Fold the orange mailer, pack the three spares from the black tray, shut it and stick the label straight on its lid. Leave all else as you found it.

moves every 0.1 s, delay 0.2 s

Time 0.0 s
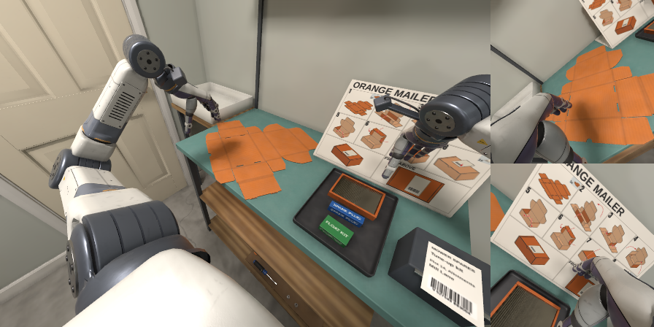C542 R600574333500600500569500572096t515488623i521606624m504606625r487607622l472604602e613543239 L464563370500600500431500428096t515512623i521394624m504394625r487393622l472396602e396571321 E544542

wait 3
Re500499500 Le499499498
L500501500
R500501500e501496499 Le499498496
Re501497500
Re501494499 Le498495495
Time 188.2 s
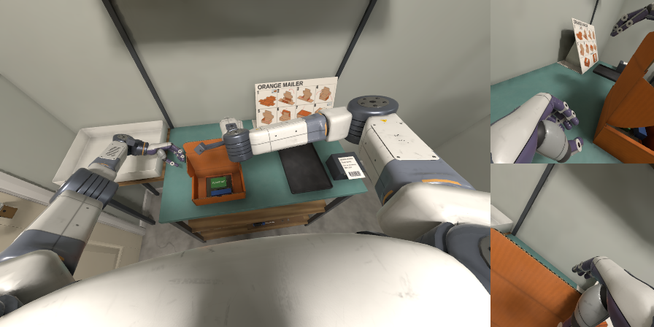C557 R480619354493594533480467592096t515488623i521604625m504606626r487606622l472604602e573568325 L424657353563563455442500419020t515471624i521436625m504436626r488435621l473433609e402592287 E491557

R465506494e463508501 L550513498e492525475
R480503496 L552512496e496522478
L549510496e502517484
L538505496
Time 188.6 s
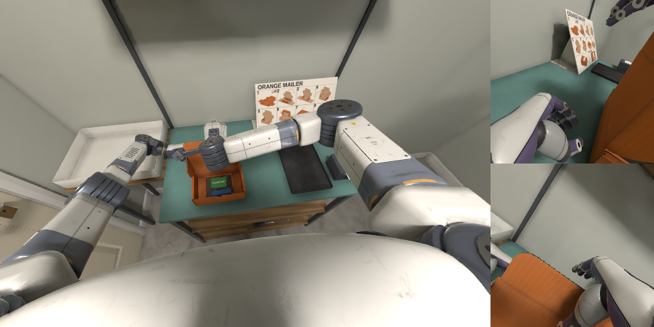C557 R467621353494593537485463591096t515487623i521604625m504606626r487606622l472604602e557572326 L443662355562564455441500419020t515471624i521436625m504436626r488435621l473433609e407597287 E491557

L527501495
R500500500 L519500495
L514501495
L507500498
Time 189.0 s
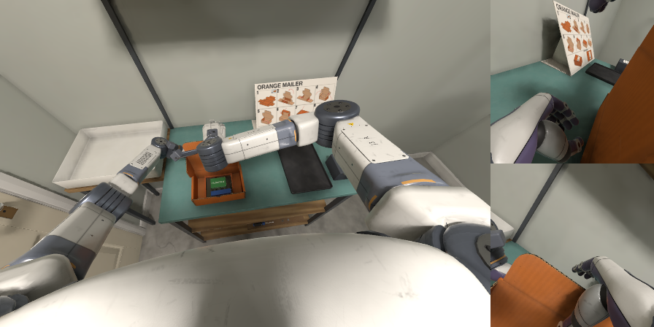C557 R467621352494593537485463591096t515487623i521604625m504606626r487606622l472604602e555572326 L456663353562564455442500419020t515471624i521436625m504436626r488435621l473433609e406602282 E491557

L503500500
L501500500
hold
hold
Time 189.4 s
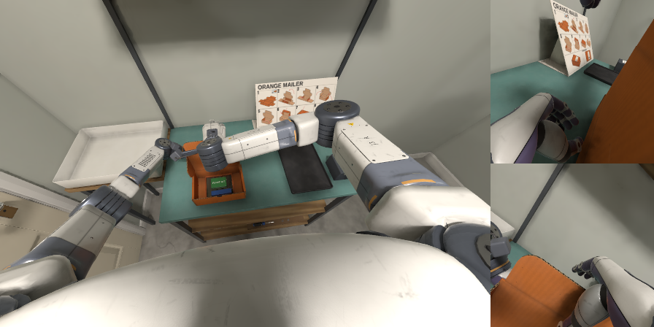C557 R467621352494593537484463591096t515487623i521604625m504606626r487606622l472604602e555572326 L460663353562564455442500419020t515471624i521436625m504436626r488435621l473433609e407604281 E491557

hold
R499500499
R499499499 L500499499
hold
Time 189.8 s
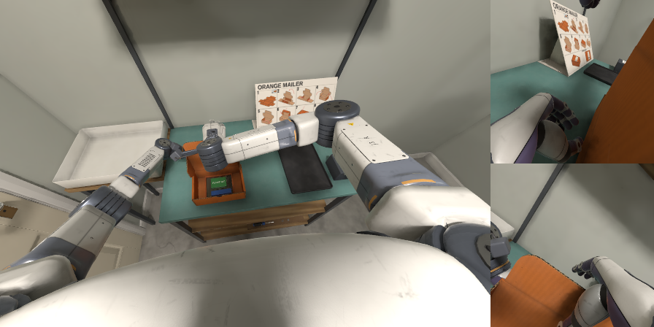C557 R467621352494593537484463591096t515487623i521604625m504606626r487606622l472604602e556572326 L460663352562564455442500419020t515471624i521436625m504436626r488435621l473433609e407604281 E491557

hold
hold
R500509499
R500517498501500500500
R501521495503500500500
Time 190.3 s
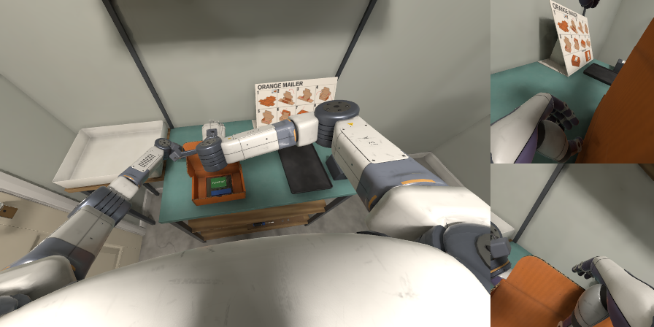C557 R467620352494593537484463591096t515487623i521604625m504606626r487606622l472604602e555572326 L460663352562564455442500419020t515471624i521436625m504436626r488435621l473433609e406604280 E491557

R502517491505500501500
R502515487507500501500
R503514484509500502500e495510496
R503520483512500502500e493515494
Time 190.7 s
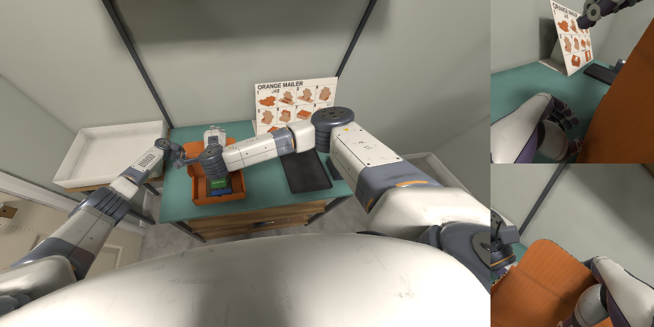C557 R467627350493591540485459590096t515487623i521604625m504606626r487606622l472604602e555577325 L460663352562564455442500419020t515471624i521436625m504436626r488435621l473433609e406604280 E491557

R503525486515500503500
R502529491517500504500e494531486
R501528497518500505500t500497499i500506498m500504498r500504498l501504497e497535483
R500517499518500504500t500496498e499532483 L499502502
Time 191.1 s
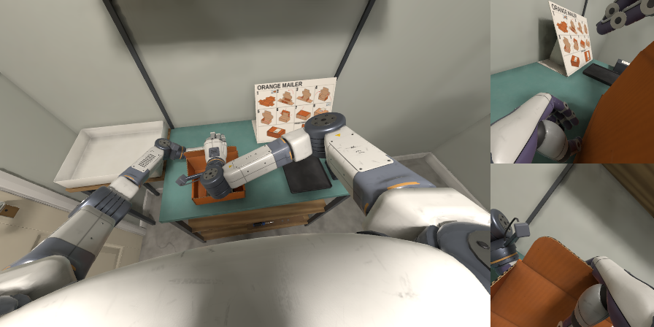C557 R467629345492583555485445582096t515487623i521604625m504606626r487606622l471604602e551581325 L459663353562564456442500419018t514469624i521436625m504436626r488435621l473433609e406604282 E491557

R501511497516500504500i500506497m500505497r500505498e501528483
R501508497514500503500t500494497i500506496m500505497r500505497l500504497e502525484
R500509500514500503500t500498499i500503498m500502499r500502499l499506496e502523483
R500508504513500503500t500493496i500507495m500506496r500506496l500506496e502521484
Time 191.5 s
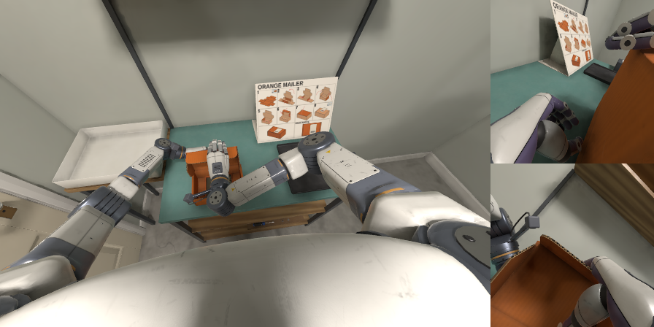C557 R468636343488568572488427567096t515484621i521608623m504610623r487610620l473605602e551593317 L459663352562564455442500419020t515471624i521436625m504436626r488435621l473433609e406604280 E491557

R500508506512500503500t500499499i500506497m500499500r500501500l499504497e502519485
R500507506511500502500t500494496i500508493m500508494r500508494l500508493e502518485
R499506506511500502500i500507494m500506496r500505496l500506495e501517485
R499506506511499502500t499490493i500510492m500510492r500510492l499510491e500517484
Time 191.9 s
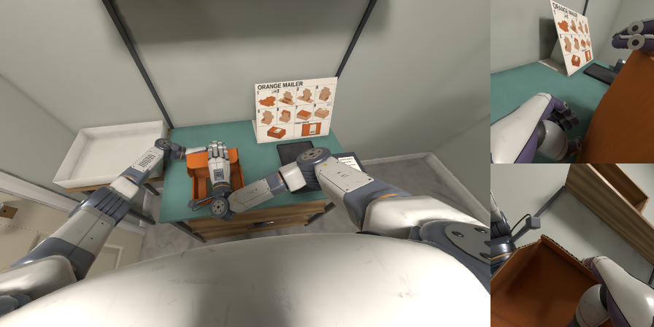C557 R468638344486554583491416553096t515479618i521613620m504615620r487616617l472610598e551602310 L459663352562564455442500419020t515471624i521436625m504436626r488435621l473433609e406604280 E491557

R499507508512499502500t498494496i500506496m500504497r500505497l499505495e499516485
R499508511513500503500t500491492i500509494m500508494r500508493l498505494e496515484
R499509512512500503500i500506495l499504495e493514485
R499507508508500502500m500505496l499504496e495509490
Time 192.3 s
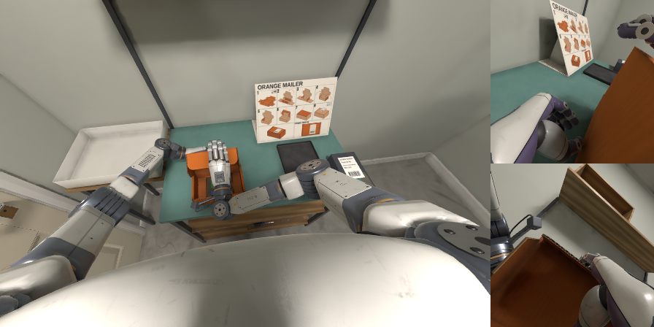C557 R467639346485541590493409540096t514470613i521623613m504624614r487625610l471620590e551608305 L459663352562564455442500419020t515471624i521436625m504436626r488435621l473433609e406604281 E491557

R500502504503500500500t501502502i500497502m500497502r500497503l500501499e498503496
R499495500496500499500t500504503i500497502m500498501
R498490497491500499500t500509506i500494504m500496502r500493506l501496504
R497487494488500498500t500505504i500496504m500495504r500495504l501496504
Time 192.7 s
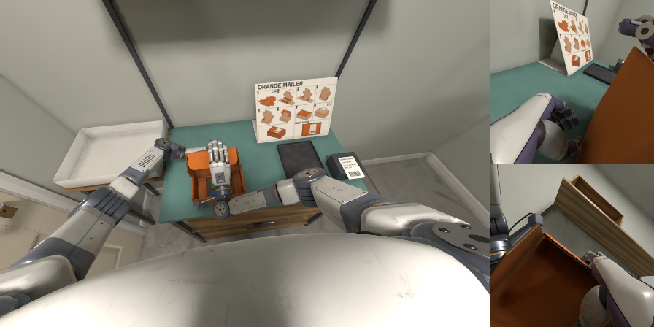C557 R467641349484530594495405530096t515465608i521628609m504629610r487629606l470622587e550612301 L459663352562564455442500419020t515471624i521436625m504436626r488435621l473433609e406604280 E491557

R497485493487500498500t500506505i500491507m500490508r500495504l501496504
R497485494487500498500t500505504i500496503m500496504r500495504l501497503
R496485494487500498500i500494504m500495504r500495504l500497503
R496486494487500498500t500506503i500496503m500495503r500494504l500496504
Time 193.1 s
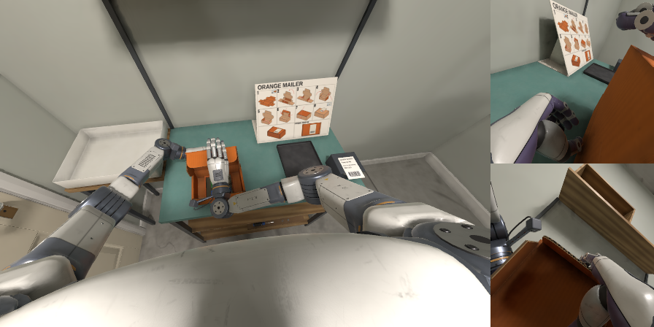C557 R466637347485544588492410544096t515473614i521621614m504622615r487622612l471618592e553610302 L459664352562564455442500419020t515471624i521436625m504436626r488435621l473433609e406604280 E491557

R496486494487500498500t500506504i500491507m500489507r500494504l500491507e501494506
R497486494488500498500t500507504i500495503m500495503r500494503l500495504e500494507
R497484494488500498500t500507504i500492504m500495503r500494503l500492506e499494506
R498481493487500498500t500508503i500492503m500495502r500494503l500496503e498495505
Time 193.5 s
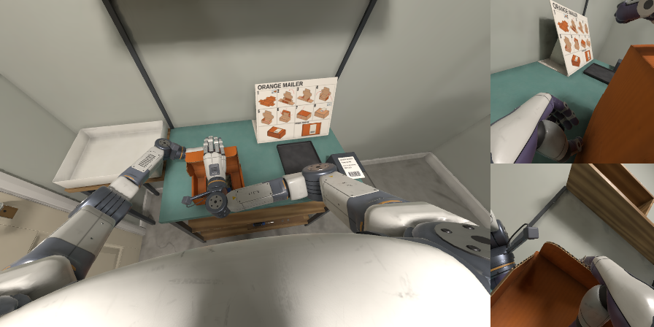C557 R465632344486560578490420560096t515480619i521615620m504614621r487615617l472612597e555609304 L459664352562564455442500419020t515471624i521436625m504436626r488435621l473433609e406604280 E491557

R498475493486500498500t500507502i500493502m500489502r500490502l500494504e497493506
R499470493486500497500t500505502i500495501m500495502r500495501e495492508
R501465493486500497500t500508502i500498500m500493501r500494500l501492504e493491509
R501462494486500497500t500507501i500502499m500494500r500494500l501497502e490489509
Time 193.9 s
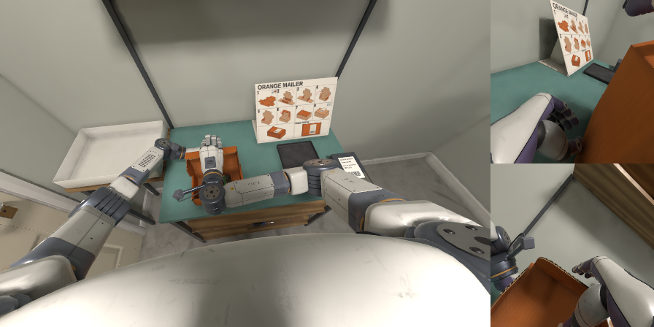C557 R464624340488574566488433573096t515489623i521601626m504606625r487606621l472605602e555606307 L459663352562564455442500419020t515471624i521436625m504436626r488435621l473433609e406604280 E491557

R501463497485500498500i500498498m500490499l501493503e488488510
R499465502485501498500t500503500i500497498m500495500r500494500l500495502e485486510
R498470509484501497500t500508499i500496498m500495500r500494500l500494503
R496488522482500496500t500504500m500495500r500494500l500495502
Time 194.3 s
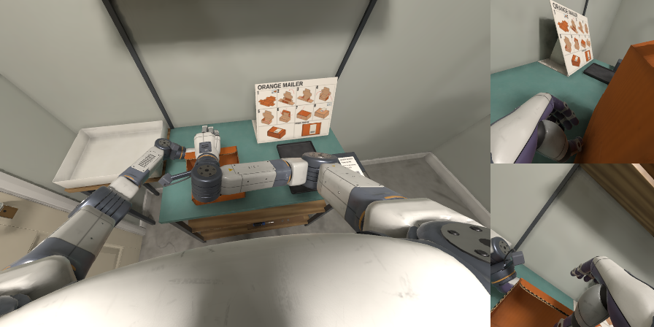C557 R464611338491586550485449585084t515497625i521596627m504596625r488598621l472598605e551602310 L459663352562564455442500419020t515471624i521436625m504436626r488435621l473433609e406604280 E491557

R495508531482500497500t500504500i500496500m500495500r500494500l500496502
R497513525487500498500t500503500i500497500m500499500r500495500
Rt501513500i500494500m500498500
R500501501t500503500i500498500m500498500
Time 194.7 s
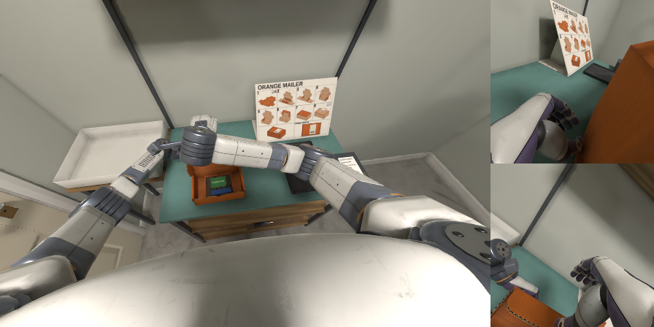C557 R463606344496596528484472595073t515503624i521591625m504590625r488591621l472591609e547598313 L460664352562564455442500419019t515470624i521436625m504436626r488435621l473433609e407604281 E491557

Rt500507500i500495500m500496500
R500500500t500496500i500501500m500499500
R499504502496500499500
R499510505489500498500
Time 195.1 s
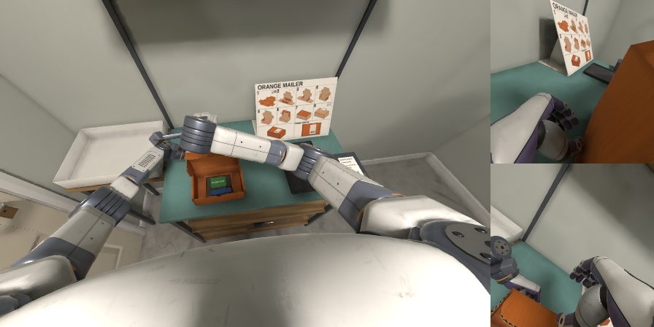C557 R463607347496597523484476596062t515510625i521586625m504587625r488588621l472590609e546598313 L459664352562564455442500419019t515471624i521436625m504436626r488435621l473433609e406604281 E491557

R498515507483500497500
R498517507480500497500e492494504
R498517507480499497500e494488508
R498516507481499497500e496484510
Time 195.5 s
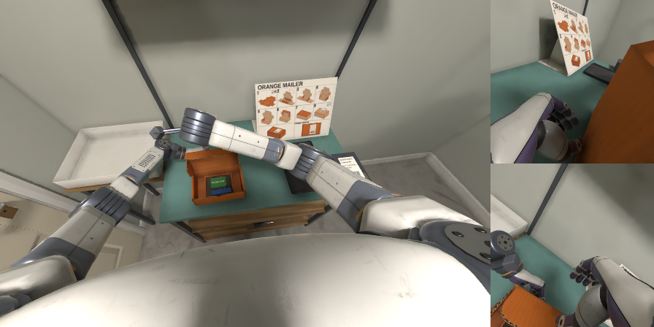C557 R462611348499599511483489598065t515507625i521587625m504587625r488588621l472590609e544598313 L459664352562564455442500419020t515471624i521436625m504436626r488435621l473433609e406604280 E491557

R499515503484500497500e498486509
R501514495489500498500e503490507
R502513487e508494505
R503511482498500500500e512495504
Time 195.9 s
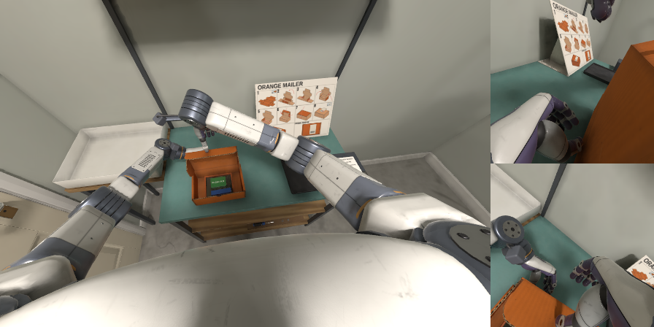C557 R462617349503599484483516597065t515507625i521587625m504587625r488588621l472590609e542593316 L459664352562564455442500419020t515471624i521436625m504436626r488435621l473433609e406604280 E491557

R504513479e513496504
R505518477t500499500e512502500
R504521476e510509495
R504523476
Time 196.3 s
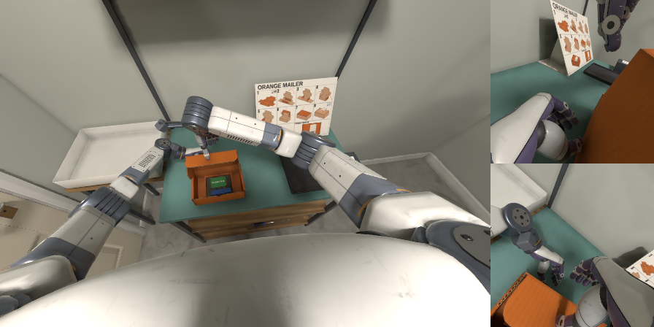C557 R463622342504598479483521596066t515507625i521587625m504587625r488588621l472590609e546590318 L459663352562564455442500419020t515471624i521436625m504436626r488435621l473433609e406604281 E491557

R504523476
R505524476
R504524479501500500500
R503525484503500500500
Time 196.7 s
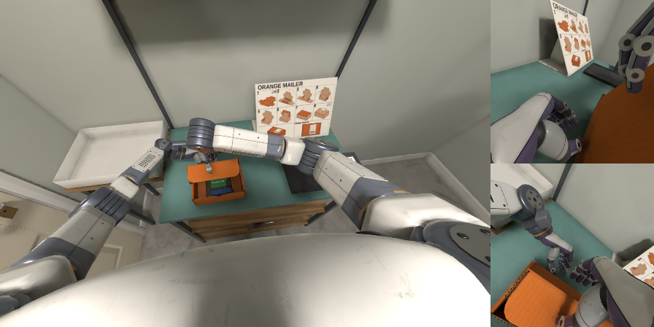C557 R465631333504598479483521596066t515506625i521587625m504587625r488588621l472590609e549595316 L459664352562564455442500419020t515471624i521436625m504436626r488435621l473433609e406604280 E491557

R501526492506500501500
R500528501509500502500
R500527504513500502500t500503499e507509494
R501524499517500503500t500505500e507509493
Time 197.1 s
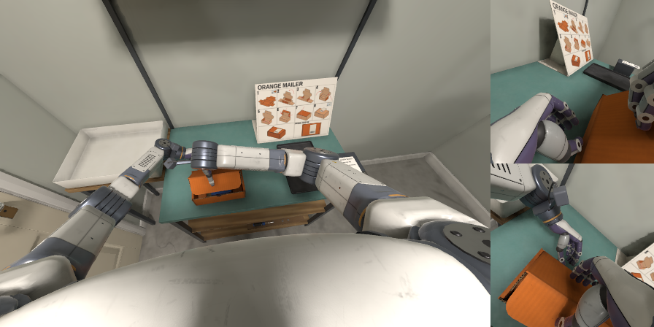C557 R466640326503598483483518597069t515503624i521587625m504587625r488588621l472590609e551601312 L459664352562564455442500419020t515471624i521436625m504436626r488435621l473433609e406604281 E491557

R502519493519500503500t500508500e507514488
R503515488518500503500t501508500e506517484 Lt501502501
R503510488513500502500t501504500i500504500m500504500r500504500l500503499 Lt501503501
R502506491506500501500t501502501 Lt502503501
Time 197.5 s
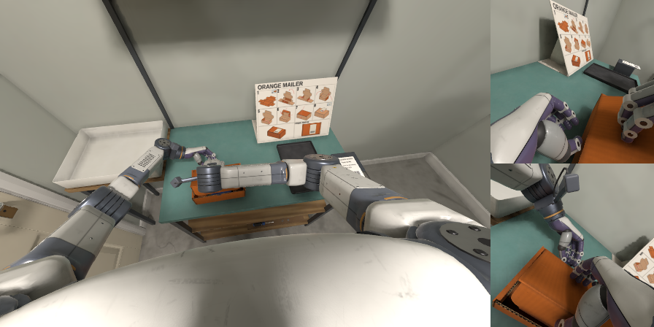C557 R466649326500600503482497598070t515502624i521587625m504587625r488588621l472590609e554605308 L459663352562564455442500419018t514469624i521436625m504436626r488435621l473433609e406604281 E491557

R501504494500500500500t500496501i501508500m500507500r500508500l500506498 Lt502504501
R501504495497500500500t500495501i501507500
R501505494t500491500i501509499m500509500r500508500l500507497
R501508493499500500500t500493500i500507500m500506501r500505500 Lt501504501
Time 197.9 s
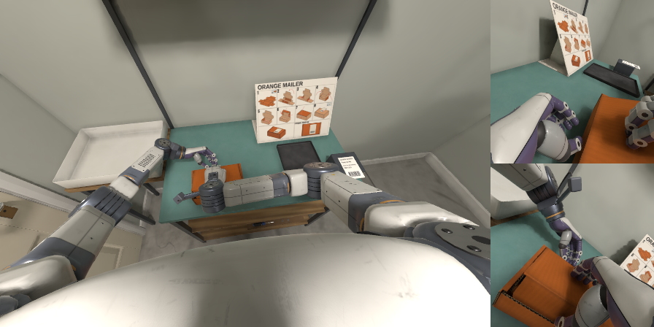C557 R467652322498599514482486597074t515504624i521593625m504594625r488592621l472593608e555608305 L459663352562564455442500419018t515470624i521436625m504436626r488435621l473433609e406604281 E491557

R502512492501500500500t500492500m500508501r500506500l500506497
R502515491i500504499
R502515493l500502499
R501512496m500499500 Lt502504501
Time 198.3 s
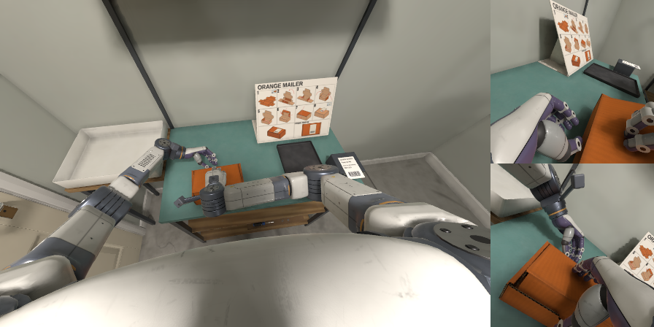C557 R467654319497599513482486597095t515494624i521604625m504605625r488601621l472600605e556610303 L459663352562564455442500419019t515470624i521436625m504436626r488435621l473433609e406604281 E491557

R500508499i500502499m499497500
Rm499496500 Lt501503500
Ri500503499m499495501
Ri500503499m500494501
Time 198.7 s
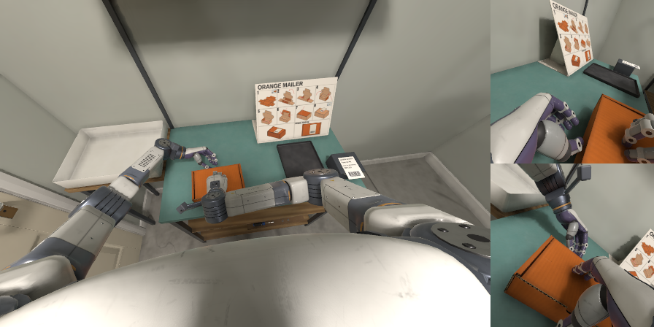C557 R467658317497599514482486597096t515491624i521602625m504608625r487603621l472602604e556612301 L459663352562564455442500419020t515471625i521436625m504436626r488435621l473433609e406604280 E491557

Rm500493501
Rm500492501
Rm500491501 Lt500501501
R500500500m500491502 L499499500501501501500t500504501i500497500m500497500r500497500l500498500
R500493500i500502499m500491502 L496493500504505504500t500504500
R500485500i500501500m500491502e498495506 L493486500508509508500r500498500
R500479501500501500500i500499500m500497500e498493508 L491482500510512510500
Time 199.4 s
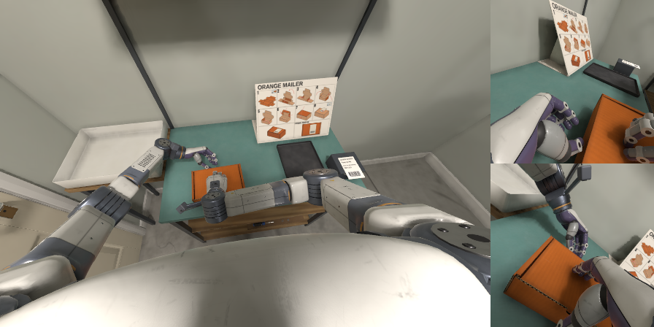C557 R467658317497599514482486597096t515491624i521603625m504604625r488603621l472602604e556612301 L459663352561565455441500419023t515473625i521435625m504434626r488434621l473432609e406604280 E491557

R502479501500499500500t500504500i500497500m500499499r500496500l500497502 L490481498511513510500t500499500
R516482505501494500500m500502499 L491483494510513510500t500498500
R532486510501489500500t500508502i500497501m500499500r500493500l500494503 L493483491510513510500
R542488513502486501500t500504500i500496500m500497500l500498501e559477510 L495485487510513511500
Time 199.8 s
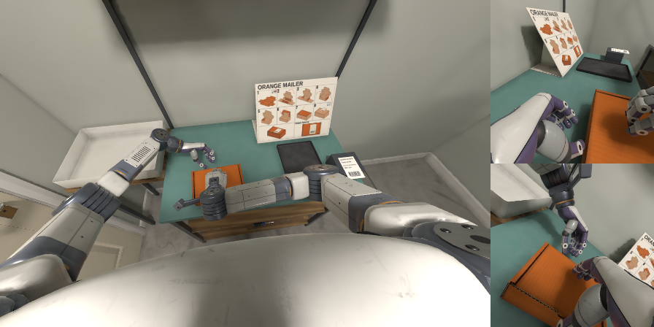C557 R468650317497599514481486597090t515494624i521600625m504597626r488601621l472600605e556609303 L455657352545578456429502430027t515475625i521433626m504433626r488433621l473431609e401600281 E491557

R542488513502485502500t500504500i500491500m500495500r500494500l500498501e561473507 L497485486510513510500
R542489513502485501500t500506499i500492499m500496500r500494500l500496502e562469503 L495486485510513510500
R542489513501485501500t500506500i500494500m500495500r500494500 L494486484510513510500
R540488513501485501500t500503500i500496500m500495500r500494500l500496502 L495487484510512510500e482486494
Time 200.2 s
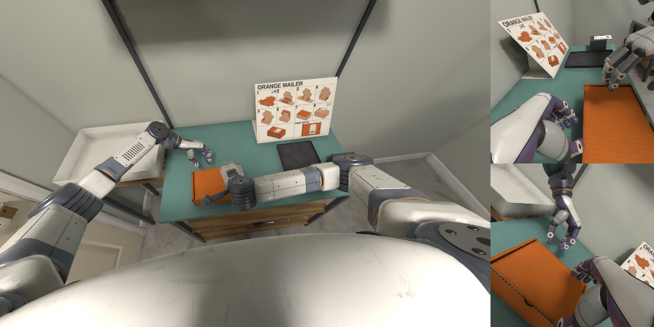C557 R484645322493599515463483591078t515500625i521592626m504594625r488594621l472596606e575601307 L452651347525589462417499444026t515474625i521433626m504433626r488433621l473431609e393595278 E491557

R541488513501485501500t500508500i500495500m500490500r500495500l500492502 L496487485510512510500
R541489512502485501500t500508500m500495500r500495500l500494501 L496486486510513510500
R543489513502485502500t500509500i500491500m500491500r500495500l500491500e551458478 L496485486510513510500
R542489512501485502500t500507500i500495500m500495500r500495500l500495499 L496484487510513510500
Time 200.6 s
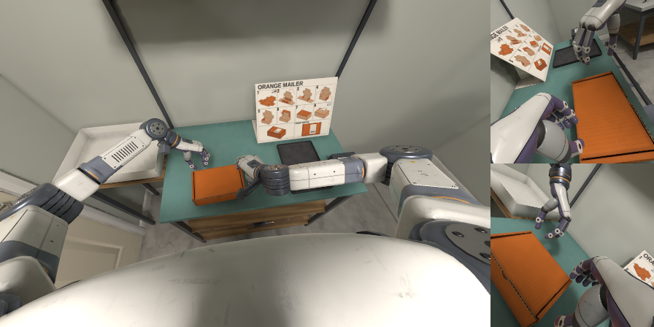C557 R500640328489598516445481581063t515507625i521586626m504586626r488586621l473587610e600588304 L449646341506596473409494459026t515474625i521433626m504433626r488433621l473431609e386590276 E491557

R542489513501485501500t500507500i500491500m500490500r500490500l500495498 L495483488510513510500
R541489513501485501500t500507500i500495500m500495500r500495500l500499499 L495484488510513511500
R542489513502486502500t500503500i500495500m500494500r500495500l500496500 L496484489509512510500
R543492507505490507500t500504500i500495500m500495500r500495500l500495500 L498490493506508506500
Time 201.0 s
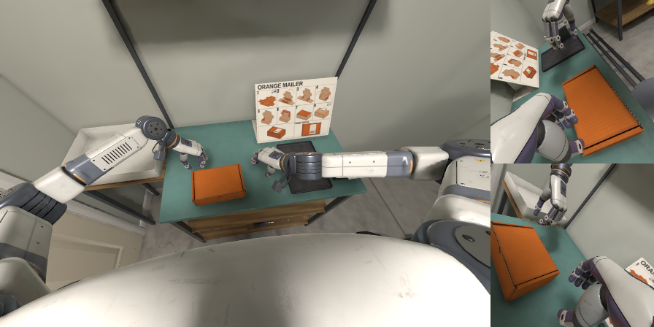C557 R517636332484598515429478567045t515517625i521577626m504577626r488578621l473579609e618572295 L447640336488599488404485474026t515474625i521433626m504433626r488433621l473431609e381585274 E491557

R542496499508495510500t500505499m500498500r500494500l500494500 L500496497502503502500
R532499495507498509500t501518495i500490498m500495498
R518500496504499506500t500505499i500497499m500498499
R508500498502499504500t501511498i500494499m500495499
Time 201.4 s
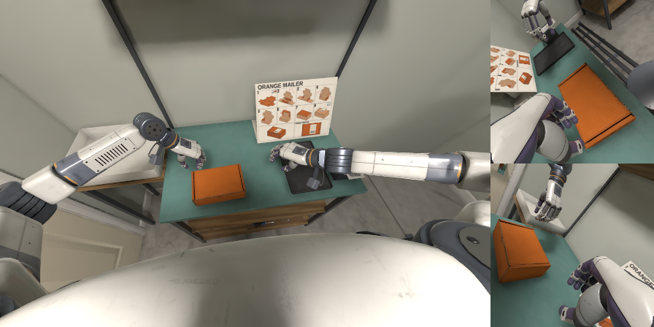C557 R533633334473594520425466556034t515523624i521571626m504572626r488572621l473573609e630561280 L446636334480598497404480482026t515474625i521433626m504433626r488433621l473431609e379582273 E491557

R506501498502500503500t499497502i500500501m500500501
R506501498502500503500t499494502i500503501
R507501497502500503500
R510500498502500503500
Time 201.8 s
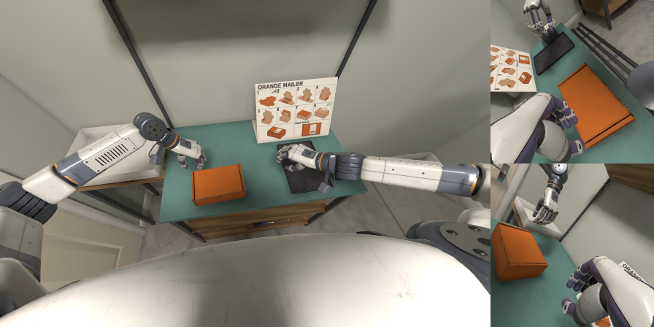C557 R537633333468592524426460554021t516531623i521566625m504568625r488571621l473572609e633561272 L446636334480598496404480482026t515474625i521433626m504433626r488433621l473431609e379582273 E491557

R508500498502500503500t500498500
R506500498502499503500
R506501498502500503500
R510501498502500503500t500501500i500498500m500499500r500498500l500499500
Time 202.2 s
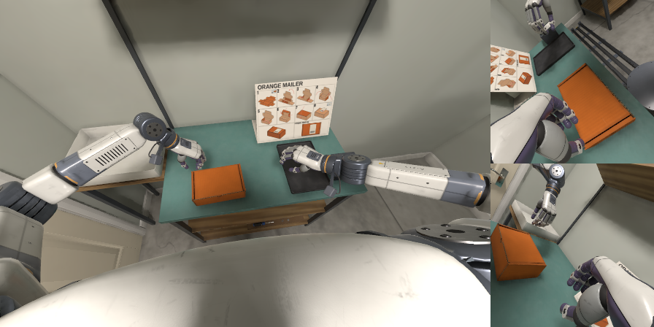C557 R540633333464590526428456553030t515524625i521570625m504569625r488571621l473572609e634563267 L446636334480598496404480482026t515474625i521433626m504433626r488433621l473431609e379582273 E491557

R512501496503500504500
R515500496504500505500r500499500l500499500e501517468
R516501496504501505500
R518502496504501505500
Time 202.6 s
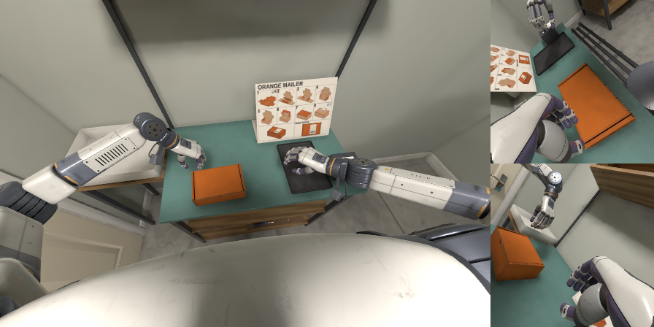C557 R544633332459587529430450551028t515525625i521568625m504569625r488569621l473572609e635567259 L446636334480598496404480482026t515474625i521433626m504433626r488433621l473431609e379582273 E491557

R516501497504500506500
R519501496505500507500t500502500r500499500l500498500
R527501494507500510500t500501500i500499500m500499500
R539502490510500513500t500501500m500499500r500498500l500497500
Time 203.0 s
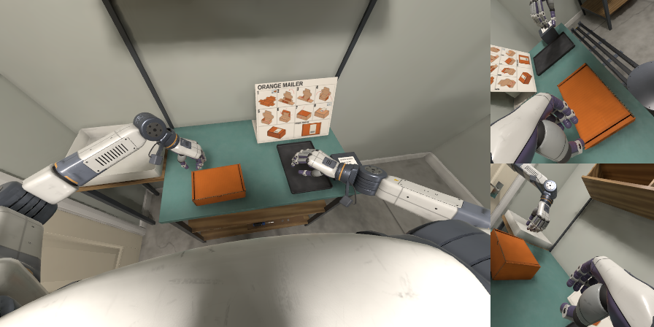C557 R550633330453581534434442548028t515525625i521568625m504568625r488569621l473571609e635574246 L446636334480598496404480482026t515474625i521433626m504433626r488433621l473431609e379582273 E491557

R546503488512500516500t500505499i500497500m500498500r500498500
R547503488513501517500t500502500m500498500r500498500
R544505491512503515500t500505499m500499500
R541508493511507512500t500499500m500499500
